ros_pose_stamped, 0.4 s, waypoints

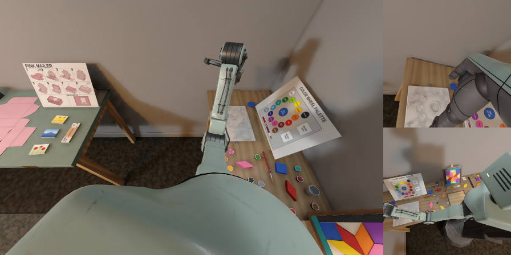R 694 174 294, 0 0 -100, 100 0 0, 81, tips 20 -13 147, 20 121 150, 8 52 90, -13 48 80. Base. Camera 93 36 765, 49 29 -82, 51 -86 0
pose: {position: {x: 0.6937, y: 0.1742, z: 0.2939}, orientation: {x: -0.707, y: -0.707, z: 0.000, w: 0.001}}
gripper: {position: 0.0805}
thumb: {thumb_x: 0.0195, thumb_y: -0.0131, thumb_z: 0.1475}
index: {index_x: 0.0199, index_y: 0.1207, index_z: 0.1498}
middle: {middle_x: 0.0079, middle_y: 0.0525, middle_z: 0.0898}
ring: {ring_x: -0.0132, ring_y: 0.0483, ring_z: 0.0801}
base: {forward: 0.0000, left: 0.0000, turn_left: 0.000}

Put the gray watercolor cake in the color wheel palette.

pose: {position: {x: 0.6931, y: 0.1744, z: 0.2946}, orientation: {x: -0.707, y: -0.707, z: 0.000, w: 0.000}}
gripper: {position: 0.0810}
thumb: {thumb_x: 0.0193, thumb_y: -0.0128, thumb_z: 0.1476}
index: {index_x: 0.0197, index_y: 0.1251, index_z: 0.1481}
middle: {middle_x: 0.0077, middle_y: 0.0528, middle_z: 0.0891}
ring: {ring_x: -0.0131, ring_y: 0.0484, ring_z: 0.0804}
base: {forward: -0.0018, left: 0.0000, turn_left: -0.022}
